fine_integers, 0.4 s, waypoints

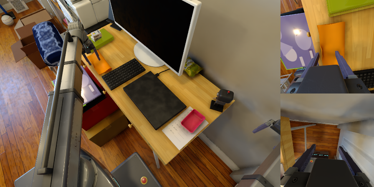R 732 -170 36, 0 0 -100, 0 -100 0, 80. L 381 741 36, 4 0 -100, 100 -8 4, 55. Camera 247 7 717, 27 44 -86, 79 -61 -7
73215,-17033,3612,31407,0,-20,8000,38141,74107,3576,22893,21040,479,5495

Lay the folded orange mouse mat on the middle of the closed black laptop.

73221,-16993,2756,31415,-1,-15,8000,38131,74100,2658,22892,21036,478,5495
